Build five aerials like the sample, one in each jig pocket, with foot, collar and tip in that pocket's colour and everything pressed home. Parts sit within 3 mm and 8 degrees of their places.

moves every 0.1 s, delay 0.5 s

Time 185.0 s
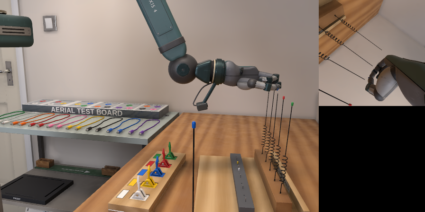C511 R571524432573516433568494573000t518538606i519551607m507543571e469437449

R499502497
R500502498
hold
hold
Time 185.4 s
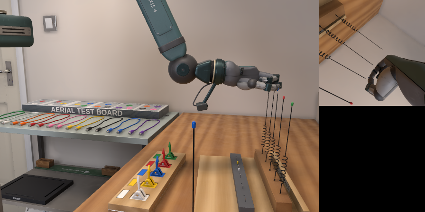C511 R571524430572516433569494573000t518538606i519551607m507543571e469437448

hold
R499500500
R499501500
hold
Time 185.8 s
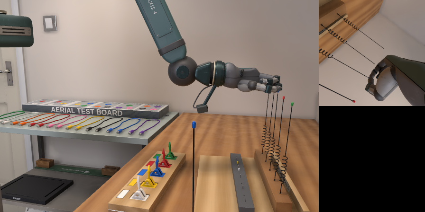C511 R571525429572516433569494572000t518538606i519551607m507543571e469438448

R500502500
R500503500
hold
R500501500
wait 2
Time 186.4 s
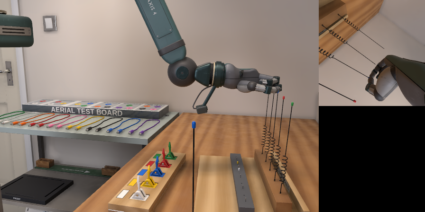C511 R571525429572516433569494572000t518538606i519551607m507543571e469438448

hold
Ri500502500m500500501
Rt500499500m500500502
Rt500494500i499509500
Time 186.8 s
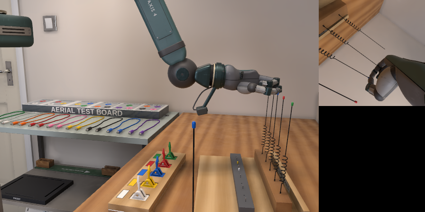C511 R571526429572516433569494572000t518538606i519551607m507543571e469439448

Rt500495500m499500502
hold
hold
hold
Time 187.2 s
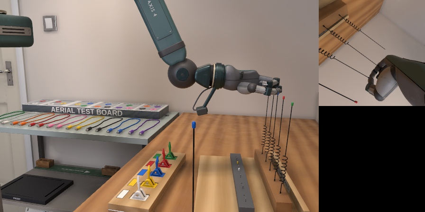C511 R571526429572516433569494572000t518538606i519552607m507543572e469439448

hold
R497496501
R492490502
R485491503502500501500
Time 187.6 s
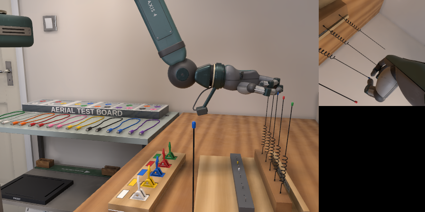C511 R571526429572516433569494572004t518533606i518560607m506543574e469439448

R477499505507500503500
R478510508513501506500
R487522509520502509500
R494530509524504511500
R496532510526506512500
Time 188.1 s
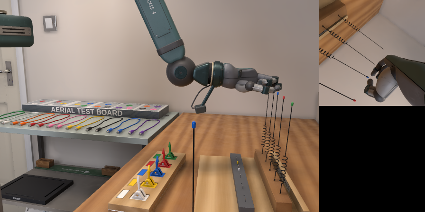C511 R568523430572516433569493572004t518533606i518561607m506543574e468434448

R495532510526507512500
R495531511525508512500
R496531511524509513500
R496532511524511513500
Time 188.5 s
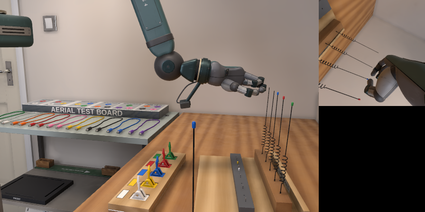C511 R561530433568539437572484568004t518533606i518561607m506543574e467432449

R496532511523512512500
R495533511522513512500
R495532511522514513500
R495532511521515513500
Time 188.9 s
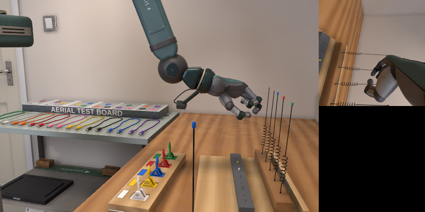C511 R558546438551571452582475551004t518533606i518561607m506543574e468435450

R496531510518515512500
R497528507516515511500
R498520504511511508500
R498509502505505503500
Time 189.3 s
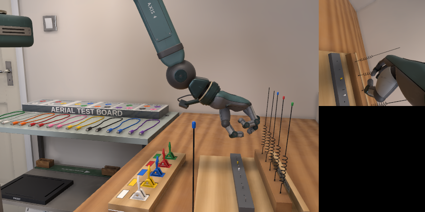C511 R555561444528592473594479526004t518533606i518561607m506543574e470443450

hold
R500499500
hold
R498501503
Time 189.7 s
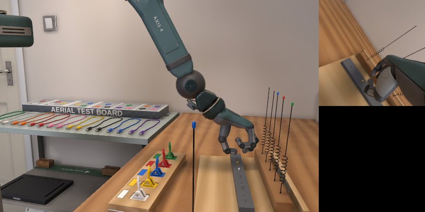C511 R553574448507600494600493500004t518533606i518561607m506543574e470452451

R492503508500499500500
R491506510500498500500
R493509507
R496509503
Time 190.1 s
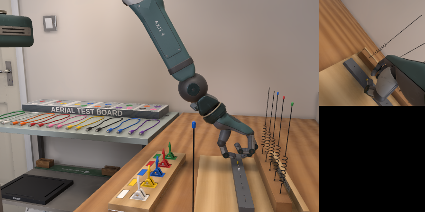C511 R553575448506600496600494497004t518533606i518561607m506543574e470452451

R499506501
R500503499
R500501497
R499499496500501500500
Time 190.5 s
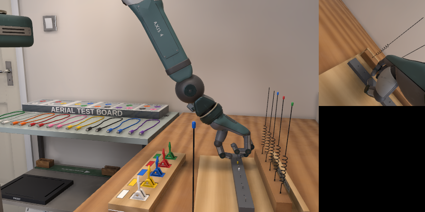C511 R550577451506600496600494499004t518533606i518561607m506543574e470453452

R499499496
R500498496
R500498496
R501495496500501500500
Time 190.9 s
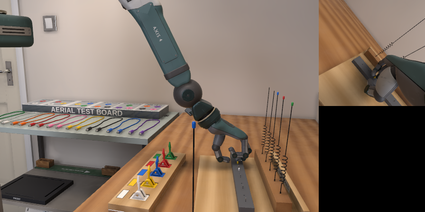C511 R549580451506600496600494499004t518533606i518561607m506543574e470454452

R503490496
R506489495
R509494494500501500500
R509497495
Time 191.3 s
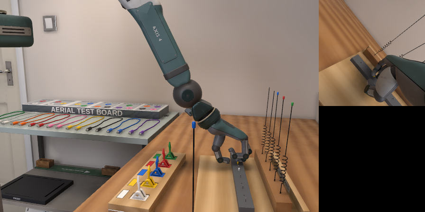C511 R549579450506600496600494498004t518533606i518561607m506543574e470454451

hold
R501500499
hold
hold
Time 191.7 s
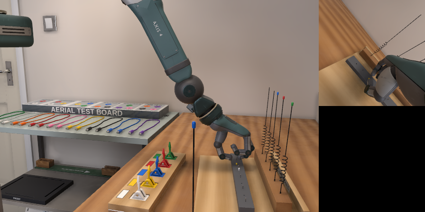C511 R552576447506600496600494497004t518533606i518561607m506543574e470452450

R498505501
R497509502
R498509501
R499507501
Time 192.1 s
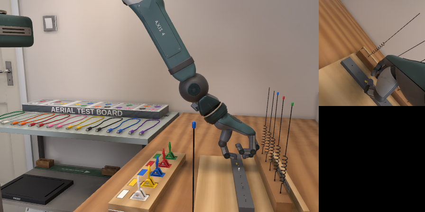C511 R553575447506600496600494496004t518533606i518561607m506543574e470453450

R500505501
R500503500
hold
hold
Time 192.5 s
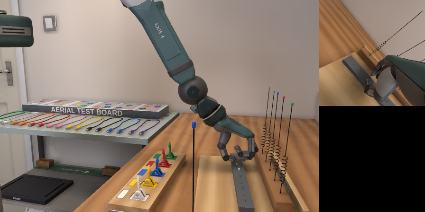C511 R552578447506600496600494496004t518533606i518561607m506543574e470455450

Rt500504501i500496501
hold
Ri501495500
Rt500502500i501495500
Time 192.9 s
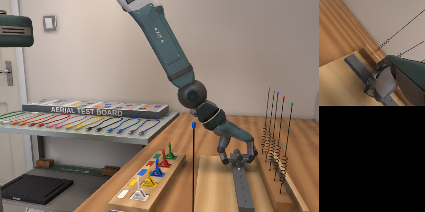C511 R552580447506600496600494496004t518533606i518561607m506543574e470456450

Ri501495500
Rt500502500i500495500
Rt500502500
Rt500499500i500499500
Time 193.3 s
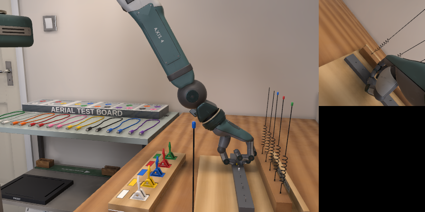C511 R552580447506600496600494496000t518537607i519557608m506543574e470456450

Rt500500499i500499499m500501499
Rm500501498
Rt500501499
Rt500501500
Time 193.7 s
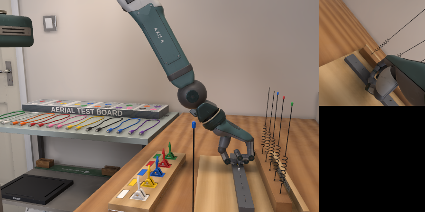C511 R552580447506600496600494496000t518538607i519552608m506543574e470456450

hold
R500499500
R500497500
R500494500
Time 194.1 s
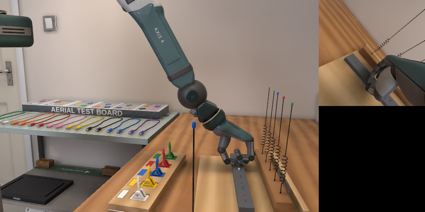C511 R552580447506600496600494496000t518538606i519552608m506544572e470456450

R500490500m500500499
R500489500
R500489500
hold
